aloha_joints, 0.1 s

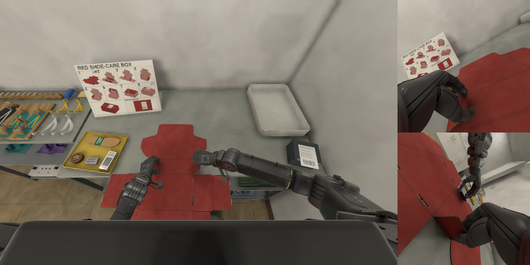R joints 28 36 -74 101 47 -23 -38, 399 4 55, 38 20 -90, 0 98 22, 1, tips 13 30 105, 18 44 106, 3 43 105, -11 43 103, -23 44 92. L joints -29 17 -10 114 -12 -30 44, 379 195 41, 32 -19 -93, -94 -20 -28, 30, tips 13 -18 104, 17 -61 105, 3 -61 105, -10 -61 102, -23 -63 92. Torso joints 854. Base. Head 0 56. Camera 123 -1 712, 56 0 -83, 0 -100 0
[-0.499, 0.292, -0.171, 1.988, -0.211, -0.522, 0.768, 0.37, 0.013, -0.018, 0.104, 0.017, -0.061, 0.105, 0.003, -0.061, 0.105, -0.010, -0.061, 0.102, -0.023, -0.063, 0.092, 0.496, 0.631, -1.289, 1.762, 0.812, -0.409, -0.660, 0.01, 0.013, 0.030, 0.105, 0.018, 0.044, 0.106, 0.003, 0.043, 0.105, -0.011, 0.043, 0.103, -0.023, 0.044, 0.092, 0.854, 0.000, 0.000, 0.000, -0.001, 0.977]

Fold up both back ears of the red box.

[-0.497, 0.294, -0.172, 1.987, -0.208, -0.524, 0.768, 0.35, 0.012, -0.020, 0.104, 0.017, -0.060, 0.105, 0.004, -0.061, 0.105, -0.010, -0.061, 0.102, -0.023, -0.063, 0.091, 0.497, 0.630, -1.289, 1.761, 0.812, -0.410, -0.660, 0.00, 0.015, 0.047, 0.098, 0.017, 0.033, 0.102, 0.003, 0.038, 0.103, -0.011, 0.038, 0.103, -0.023, 0.040, 0.092, 0.854, 0.000, 0.000, 0.000, 0.002, 0.976]
